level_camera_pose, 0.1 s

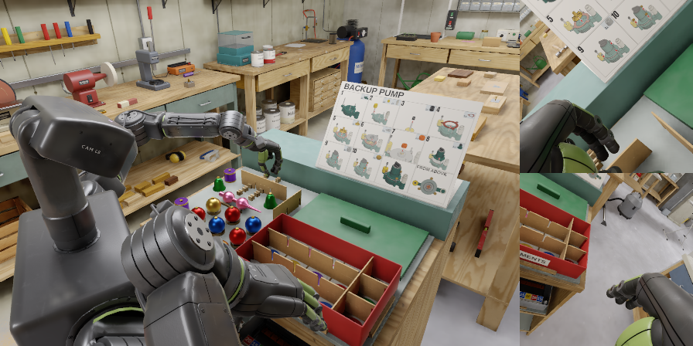R -3 406 304, 0 100 0, 87 0 49, 96, tips 15 -12 123, 21 106 124, 4 106 125, -13 107 122, -28 104 102. L 19 535 975, 8 100 5, -79 10 -60, 12, tips 15 -33 124, 24 -61 125, 6 -60 125, -10 -40 66, -22 -39 60. Base. Camera 1531, -1 48 87, 100 3 0
R499602326500600500587500549096t500500500i500500500m500500500r500500500l500500500 L505634494508600505421510440012t500500500i500500500m500500500r500500500l500500500 B500500500

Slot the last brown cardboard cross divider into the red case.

L500636506507599507431510428012i500499500r500500499
